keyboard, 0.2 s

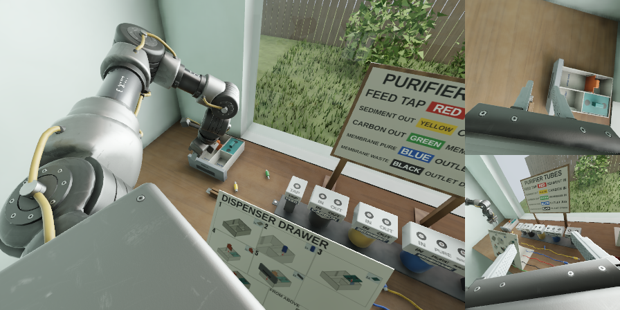R 579 278 -158, -10 35 93, 99 10 7, 110. L -131 562 564, -39 89 24, 51 -1 86, 37. Base. Head 46 45. Camera 741, 0 71 70, 100 0 0

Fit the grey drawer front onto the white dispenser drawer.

L> a1 r2 s1
